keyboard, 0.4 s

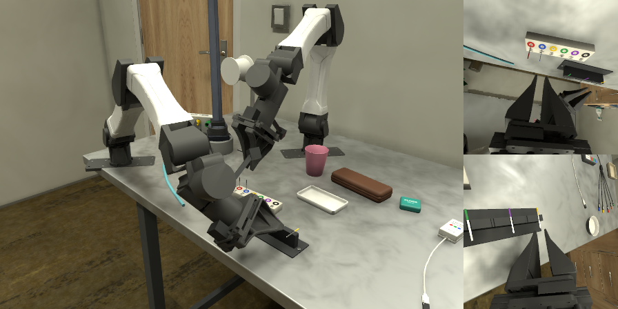R 85 394 559, 74 67 -5, 54 -64 -55, 14. L 47 362 760, -44 80 -42, 72 3 -70, 14. Camera 453, 0 40 91, 100 0 0

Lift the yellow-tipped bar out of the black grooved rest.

R> d5 f4 s1 L> x1
